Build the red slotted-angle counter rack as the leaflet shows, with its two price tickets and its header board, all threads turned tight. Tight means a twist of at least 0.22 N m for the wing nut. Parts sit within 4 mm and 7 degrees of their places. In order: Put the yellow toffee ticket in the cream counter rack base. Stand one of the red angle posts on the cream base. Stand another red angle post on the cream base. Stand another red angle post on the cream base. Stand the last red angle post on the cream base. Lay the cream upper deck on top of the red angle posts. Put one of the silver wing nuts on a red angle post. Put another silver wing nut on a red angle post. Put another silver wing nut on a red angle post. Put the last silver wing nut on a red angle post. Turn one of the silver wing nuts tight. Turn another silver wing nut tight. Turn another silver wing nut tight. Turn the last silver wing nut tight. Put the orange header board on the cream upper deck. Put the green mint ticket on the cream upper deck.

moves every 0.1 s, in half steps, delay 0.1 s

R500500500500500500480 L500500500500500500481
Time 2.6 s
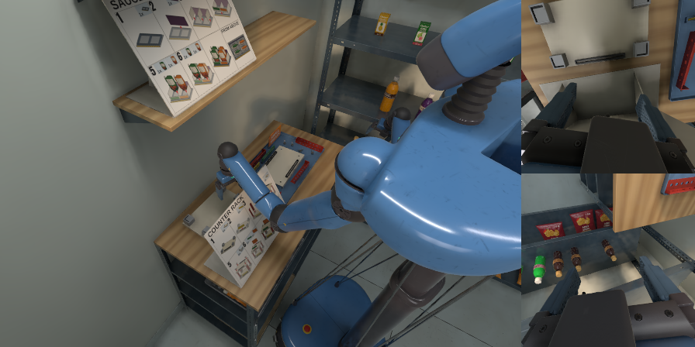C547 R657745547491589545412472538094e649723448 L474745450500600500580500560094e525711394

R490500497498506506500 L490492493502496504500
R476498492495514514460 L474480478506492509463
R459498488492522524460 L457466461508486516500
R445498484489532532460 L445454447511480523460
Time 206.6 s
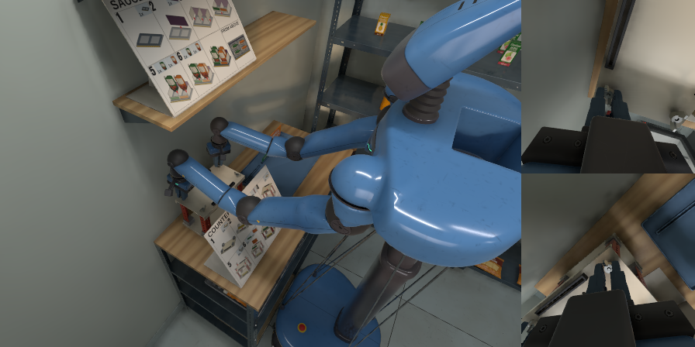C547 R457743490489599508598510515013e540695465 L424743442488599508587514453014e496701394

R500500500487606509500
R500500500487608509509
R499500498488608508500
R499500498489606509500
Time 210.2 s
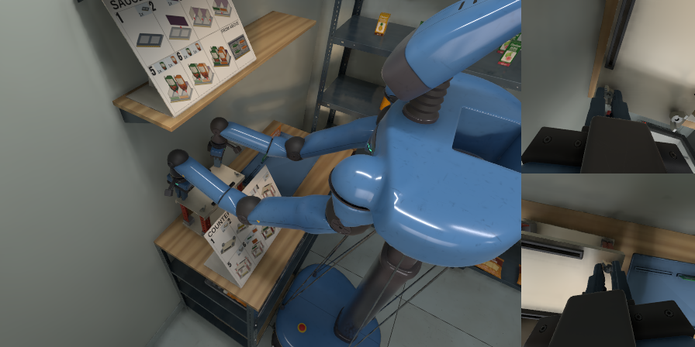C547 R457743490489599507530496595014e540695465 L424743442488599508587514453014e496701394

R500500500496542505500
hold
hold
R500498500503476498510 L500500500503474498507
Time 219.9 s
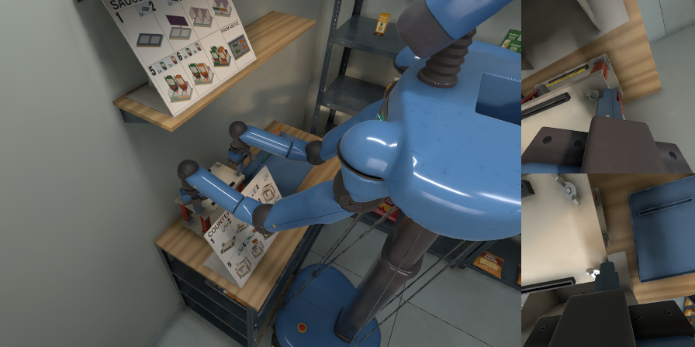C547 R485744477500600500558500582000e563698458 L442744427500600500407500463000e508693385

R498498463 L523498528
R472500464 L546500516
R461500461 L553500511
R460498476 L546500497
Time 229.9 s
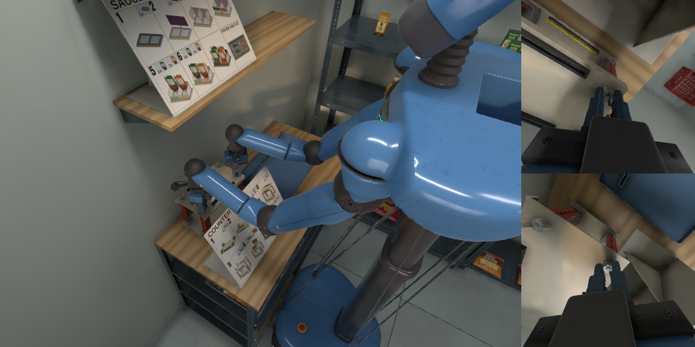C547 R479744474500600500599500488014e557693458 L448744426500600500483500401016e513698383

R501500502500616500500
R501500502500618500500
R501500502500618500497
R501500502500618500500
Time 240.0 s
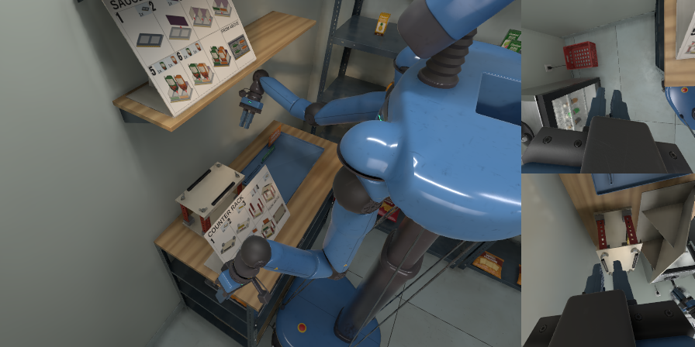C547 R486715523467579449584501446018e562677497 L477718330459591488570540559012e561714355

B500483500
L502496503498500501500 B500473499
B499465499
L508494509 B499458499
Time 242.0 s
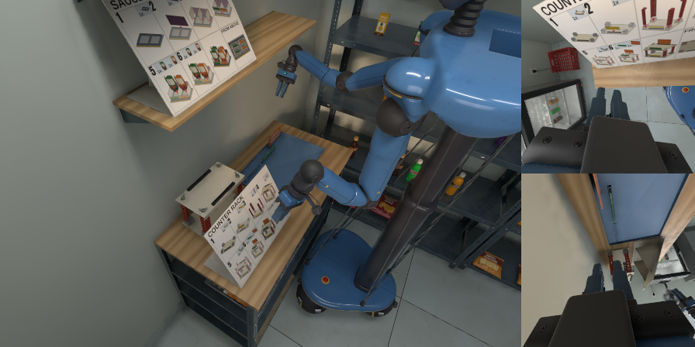C547 R529715590466579449584501445018e605677563 L518718397459590487571540558012e603714421

hold
hold
hold
R501502502 L501500502
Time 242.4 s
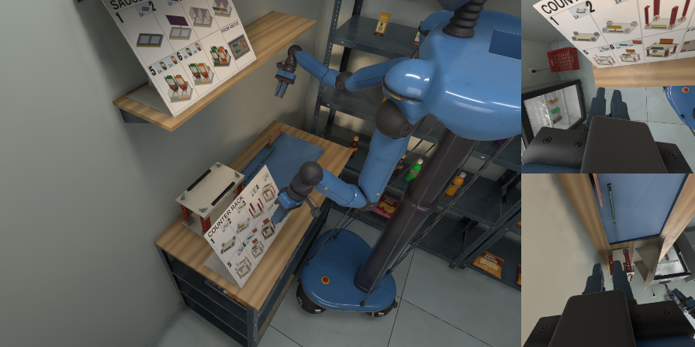C547 R529715590466579449584501445018e605677563 L518718397459590488571540558012e603714421

R499510498e500510500 L500510500e500510500
R498520497e500522500 L499522498e500522500
R499530498e500534500 L499534498e499534498
R500540500e500540500 L499542498e501540502
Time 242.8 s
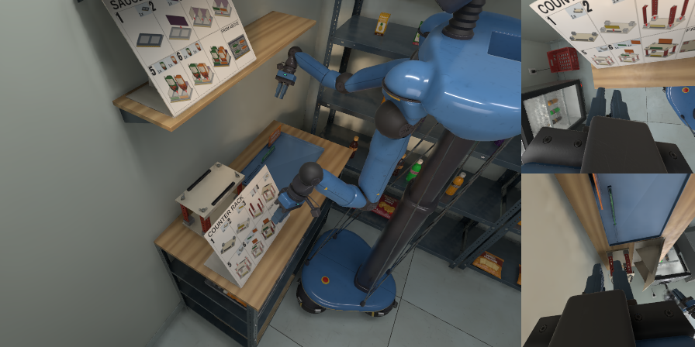C547 R529719590466579449584501445018e605681563 L518722397459590488571540558012e603718421

R501552502e502544499 L500550500e507542503
R501550502e502542499 L501548502e507540503
R501542502e500540500 L503542501e503540501
R500538500e500540500 L502538499e500540500
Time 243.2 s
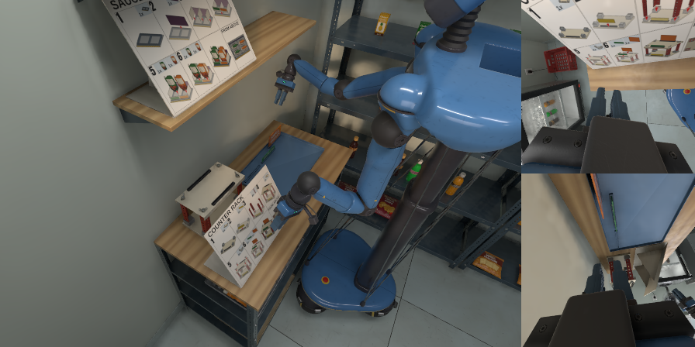C547 R529730590466579449584501445018e605690563 L518733397459590488571540558012e604727421

R501540497e500542500 L499540498e500540500
R501538497e500540500 L499538498e497540499
R500538500e500540500 L500538500e500540500
R500540500e500540500 L501540502e500540500
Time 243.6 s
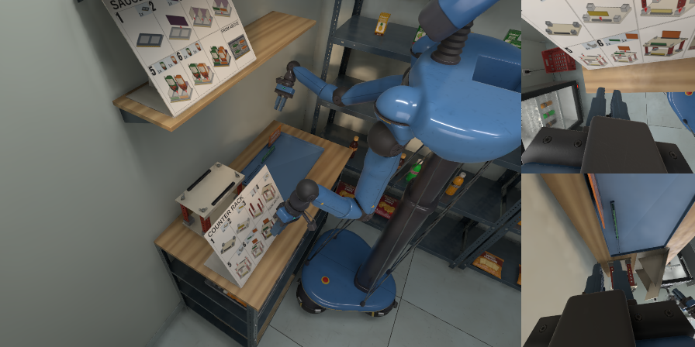C547 R529738590466579449584501445018e605699563 L518741396459590488571540558012e604736421

R500540500e500540500 L501540502e500540500
R500540500e500540500 L500538500e500540500
R500538500e500538500 L499538498e499540498
R500536500e500538500 L501536497e497540499
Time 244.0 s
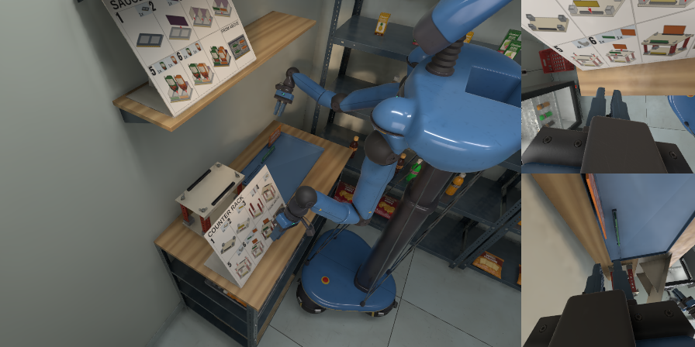C547 R529748590466579449584501445018e605708563 L518751397459590488571540558012e604745421

R500538500e500540500 L502538499e500540500
R500538500e500540500 L500540500e500540500
R502538499e500540500 L500540500e500540500
R500534500e500540500 L500532500e494540499
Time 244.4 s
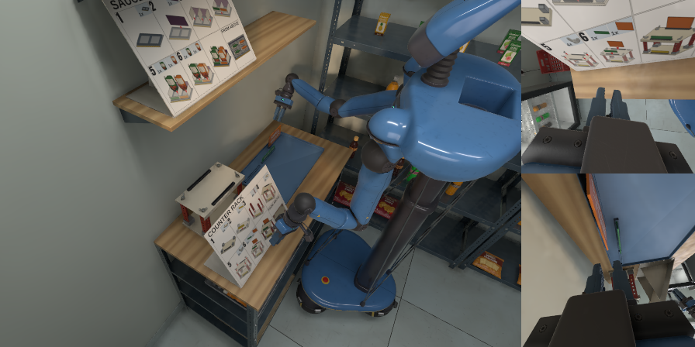C547 R529756590466579449584501445018e605717563 L518759396459590488571540558012e604754421

R500524500e498536501 L500522500e489538498
R500510500e498520501 L500510500e492522498
hold
hold
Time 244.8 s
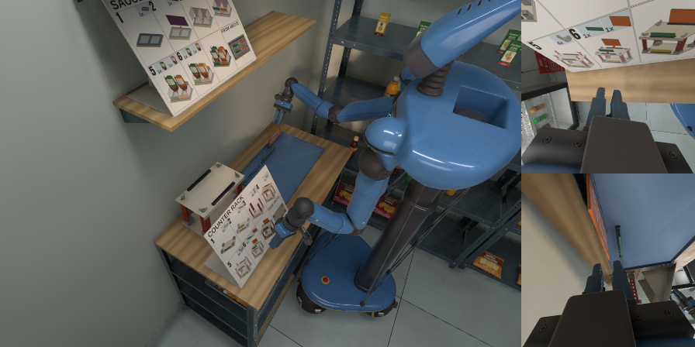C547 R529759590466579449584501445018e605721563 L518762397459590488571540558012e602759421

hold
hold
R496514498500498500500
R492528496497498499500
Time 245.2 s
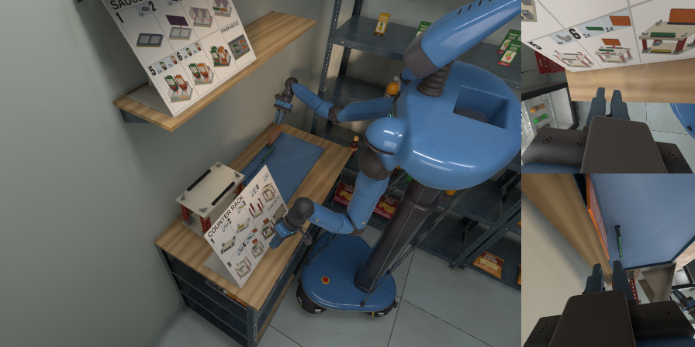C547 R529760590466579449584501445018e604721563 L518762397459590488571540558012e603759421

R492532496497498499500
R496528498
R498516501
hold
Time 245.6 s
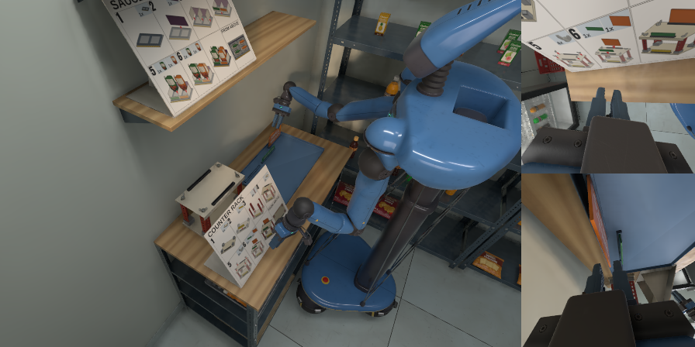C547 R528767589468579448585500447018e603720563 L518762397459590488571540558012e603759421

hold
hold
R499510498
R498520497
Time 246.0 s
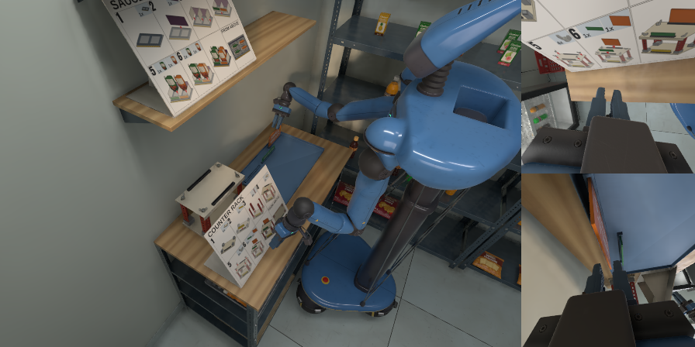C547 R528767589467579448585500447018e603720563 L518762397459590488571540558012e603759421

R498530497
R499534498
R500528500
R501518502
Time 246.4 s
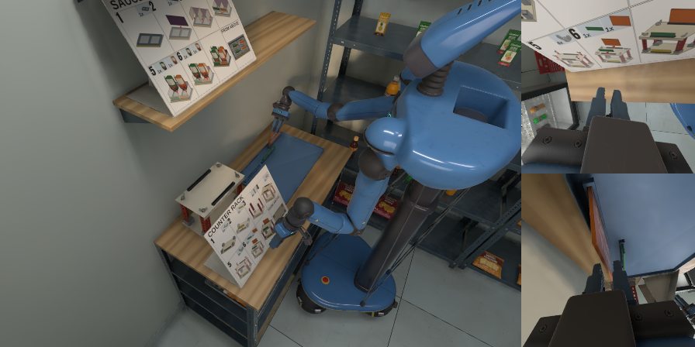C547 R527774589467579448585500447018e603719563 L518762397459590488571540558012e603759421

R501508502
R500502500
hold
R502500499500498500482
hold
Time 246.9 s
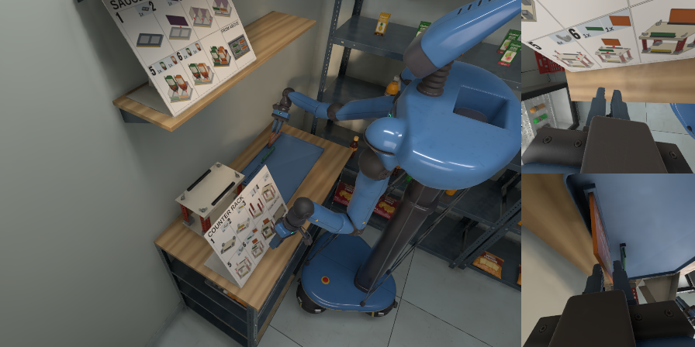C547 R527775589467579448585500447018e603719564 L518762397459590488571540558012e603759421

R500500500500500500500
hold
hold
hold
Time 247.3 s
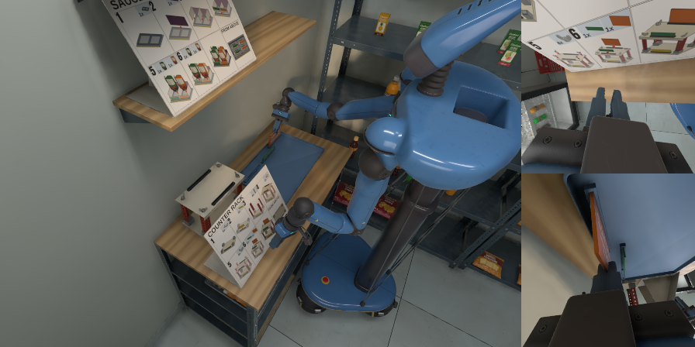C547 R527775589467579448585500447003e603718564 L518762397459590488571540558012e603759421

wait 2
R500490500
R499476498
R495460496
R491452489
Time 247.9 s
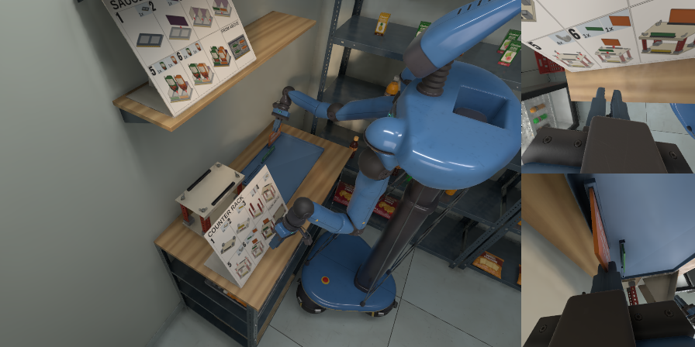C547 R527770589468579448585500447003e603719563 L518762397459590488571540558012e603759421

R479444476
R465440458
R449438440500502500500
R440438427
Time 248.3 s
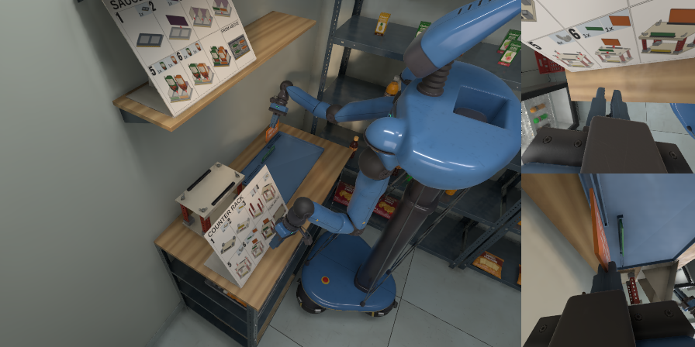C547 R519758580467579448584500446003e599720559 L518762397459590488571540558012e603759421

R434438419
R430438417
R430438417
R430436417500502500500
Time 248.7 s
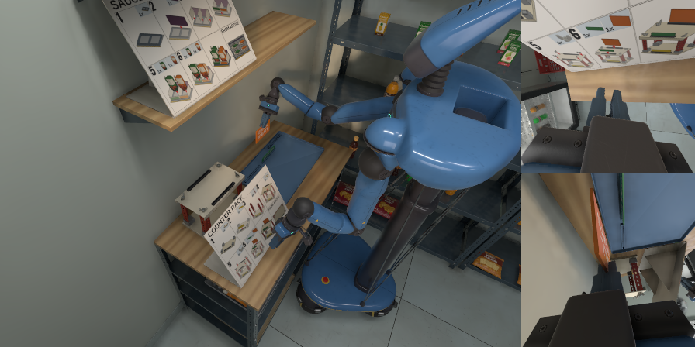C547 R503742560467579448584500446003e590715551 L518762397459590488571540558012e603759421

R429438415
R429438415498502501500
R430438417
R433440417500502500500
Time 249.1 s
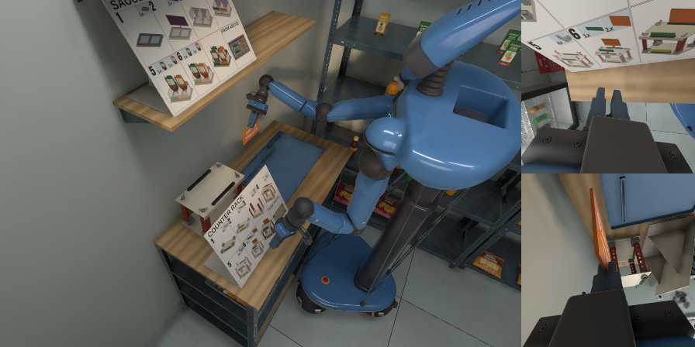C547 R489731543467579448584499445003e580704543 L518762397459590488571540558012e603759421

R437442422
R444448429
R456458445
R471470459501502502500
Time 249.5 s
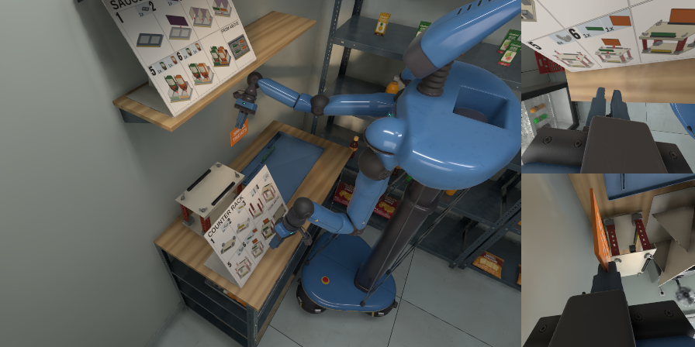C547 R476719527467579449583499445003e571688536 L518762396459590488571540558012e603759421

R487484480
R497494495
R499498503498500501500
hold
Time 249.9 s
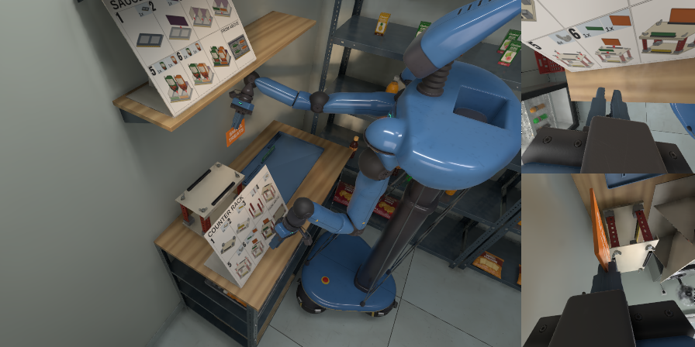C547 R475718525466579449583500444003e570686534 L518762397459590488571540558012e603759421

hold
B500501500
B500505500
B500513500
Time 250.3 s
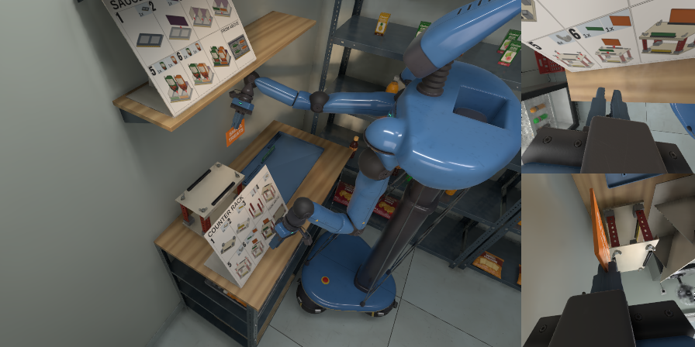C547 R474718525466579449583500444003e570686534 L518762396459590487571540558012e602759420

B500523501
B500533501
B501540501
B501546501
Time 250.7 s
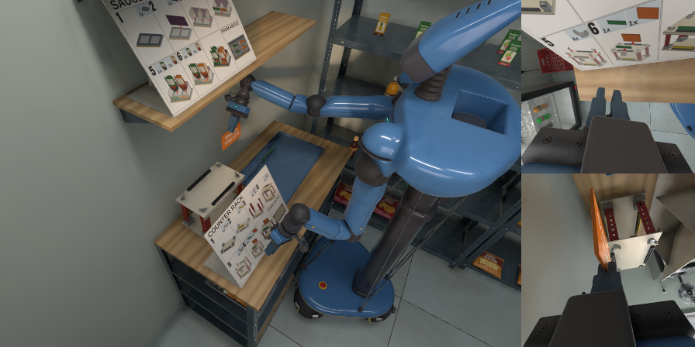C547 R465718511466579449583500444003e563686522 L509762382459590487571540558012e595759409

L499502498 B500551501
B500554500
B501555500
B501555501
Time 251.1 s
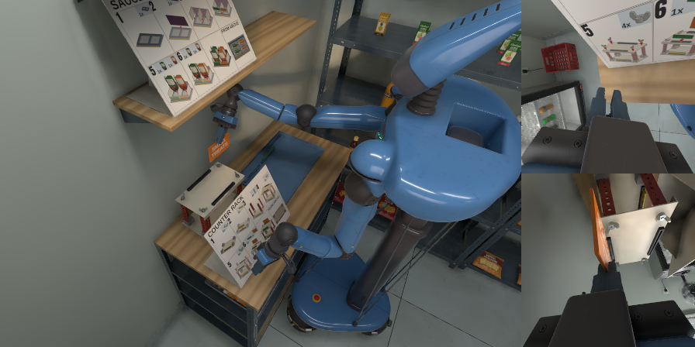C547 R452718491466579449583500444003e550686503 L497762362459590487571540558012e583759389

B500553502
B500550501
R503498501 B500544501
B500537501
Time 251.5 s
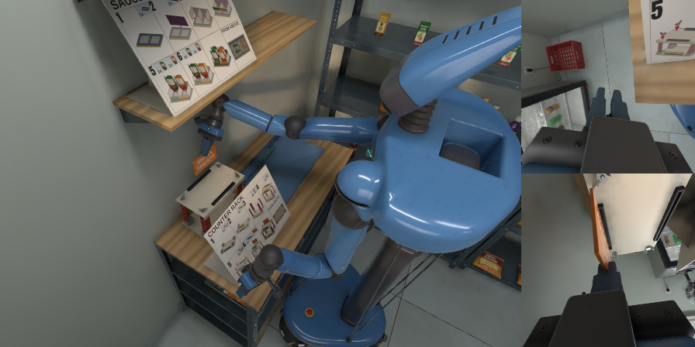C547 R440718471466579449583500445003e538686484 L485763343459591488570540559012e571759371

B500529500
B500520500
B500511500
hold
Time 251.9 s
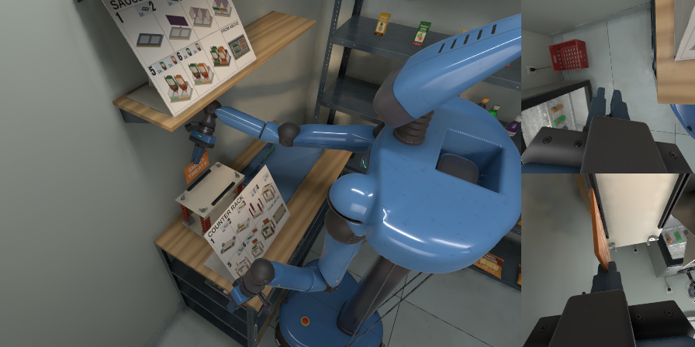C547 R436718465466579449583500445003e533686476 L481763337459590488570540559012e566759363

hold
hold
hold
hold
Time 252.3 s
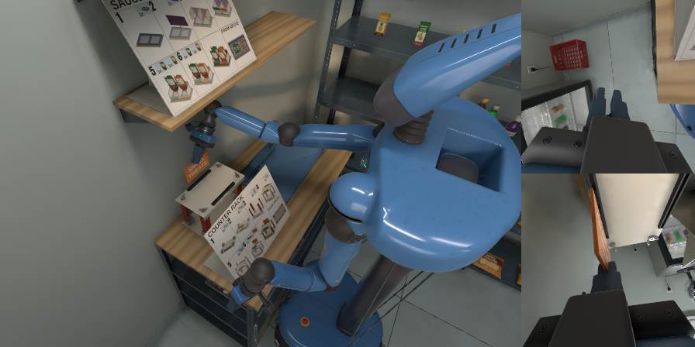C547 R437718466466579448583500445003e533686476 L482762338459590487570540559012e566759363

hold
hold
hold
hold
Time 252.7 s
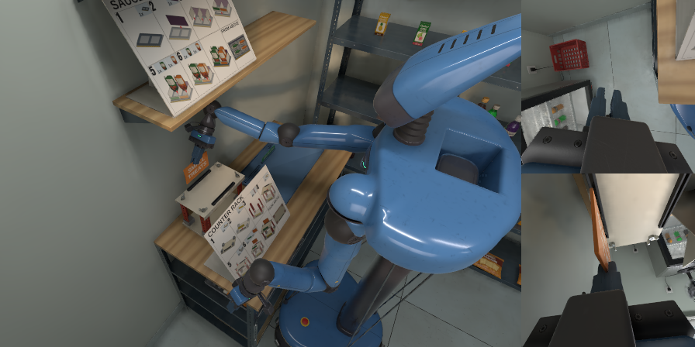C547 R437718466466579449583500445003e533686476 L482763337459590487570540559012e566759363

R501512502
R499526503
R499530503
R501524502
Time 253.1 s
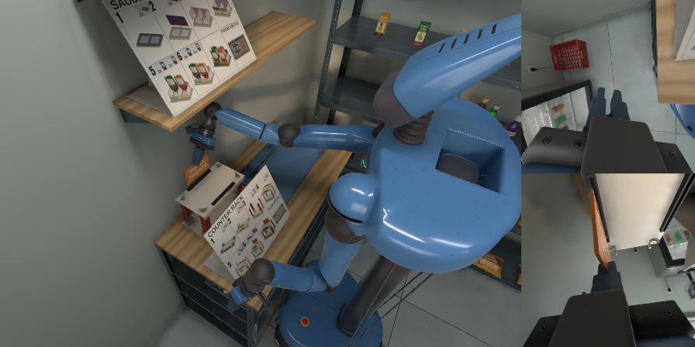C547 R437722466466579448583500445003e533687476 L482762338459590487570540559012e566759363

hold
R501502502
hold
hold
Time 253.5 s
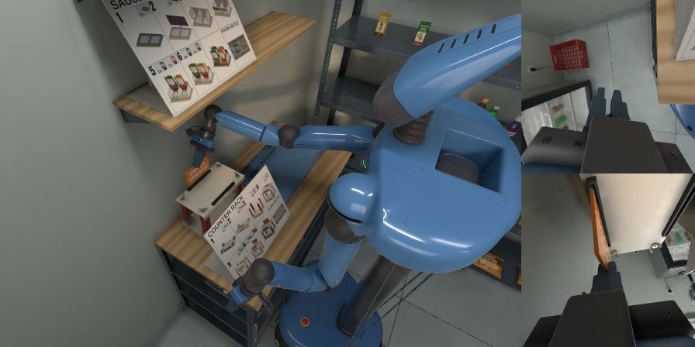C547 R437724467466579448583500445003e533688476 L482762338459590487570540559012e566759363

hold
R499500496
R501504494502500499500
R501506494
R501506497
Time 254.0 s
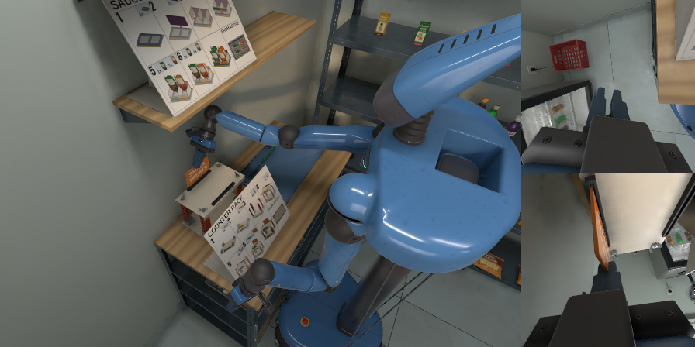C547 R437725466467579449583500445003e533689475 L482762338459590487570540559012e566759363

R500508500
R501508502
R501508502
R502508499
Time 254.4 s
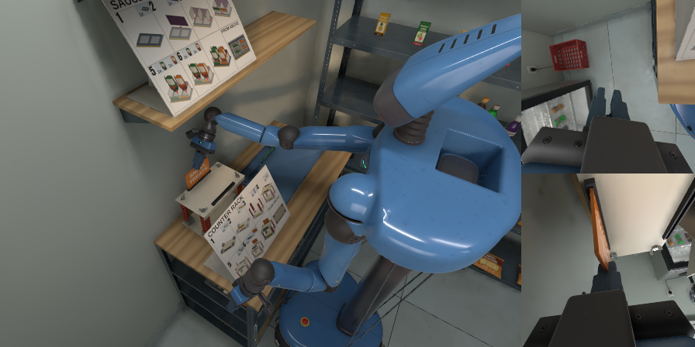C547 R437727466466579449583500445003e533690475 L482762338459590487570540559012e566759363

R502508499
R500508500
R500508500
R500506500
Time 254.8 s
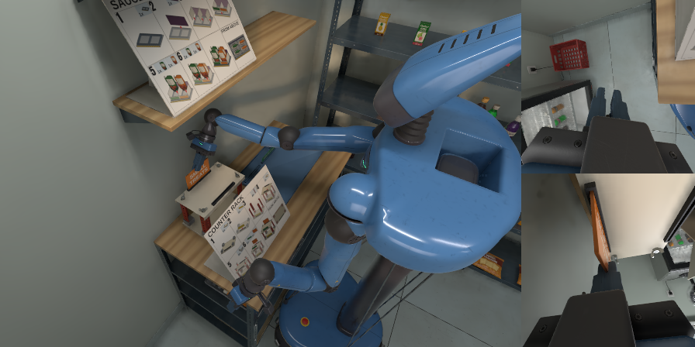C547 R437728466467579449583500445003e533690475 L482762338459590487570540559012e566759363

hold
hold
hold
R502502499502500499511
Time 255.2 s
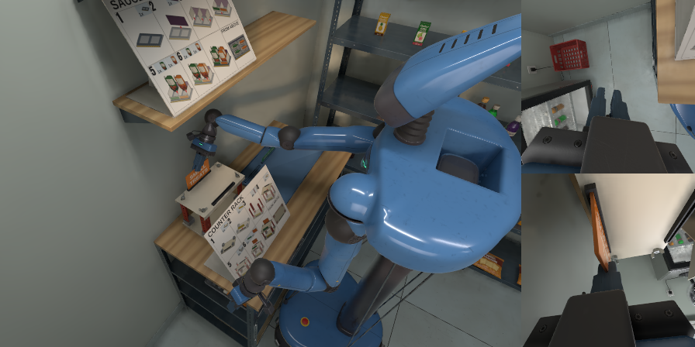C547 R437729466466579449583500445003e533690475 L482762338459590487570540559012e566759363

hold
R500500500
hold
hold
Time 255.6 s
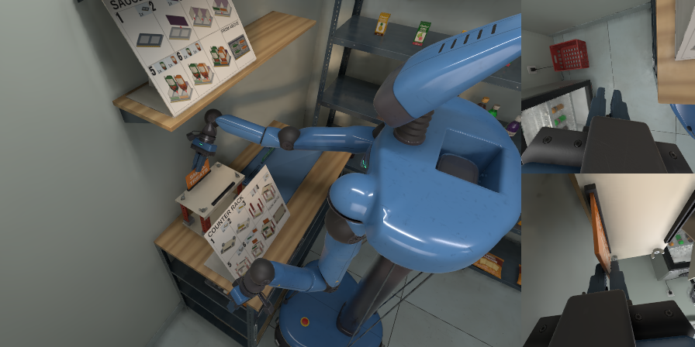C547 R437729466466579449583500445014e533690475 L482762338459590487570540559012e566759363

hold
hold
hold
R502490499
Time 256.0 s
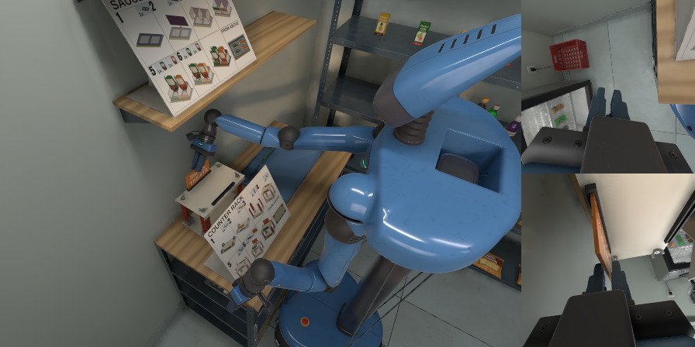C547 R437729466466579449583500445014e533690475 L482762338459590487570540559012e566759363

R503478501
R502466503
R505458508
R517456522503500501500
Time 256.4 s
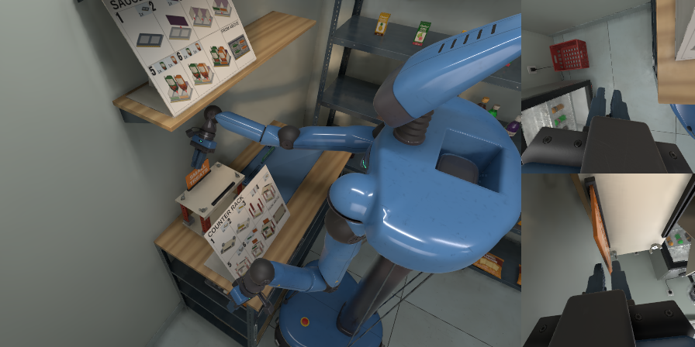C547 R437722466467579449583500445014e533689476 L482762338459590487570540559012e566759363

R526464540504500499500
R536484560506500498500
R545504576506500498500
R551526589506500498500
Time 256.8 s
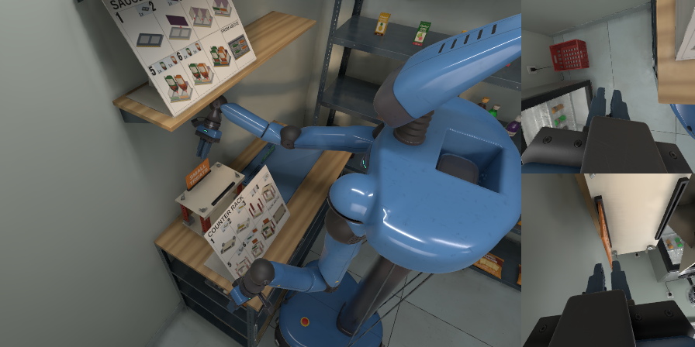C547 R446719481467582454583502444014e536694481 L482762338459590487570540559012e566759363

R552544595508500497500
R555554596508500497500
R558554596508500497497
R563554593507500496497
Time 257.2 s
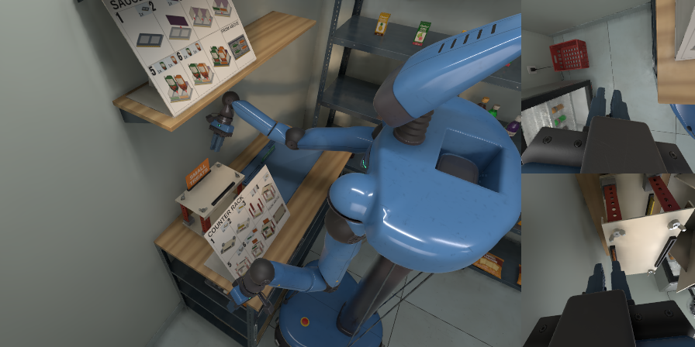C547 R458730503468585458583504444014e544703490 L482762338459590487570540559012e566759363

R566554591507500496500
R571556587507498496500
R576556584505498497500
R582554578504500495500
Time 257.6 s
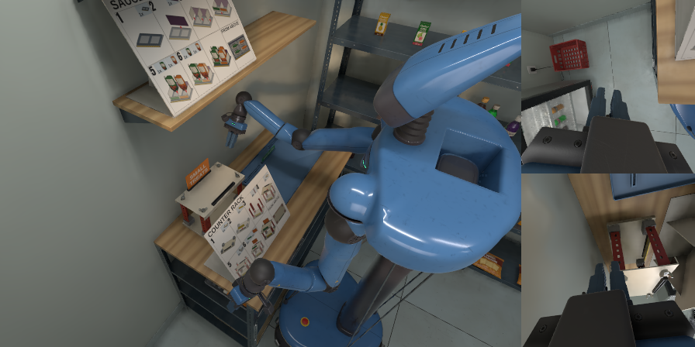C547 R472741519470587461584504445011e553711498 L482762338459590487570540559012e566759363

R584552574504500495500
R586552570504498495500
R590552565504498495500
R592554562504500495500
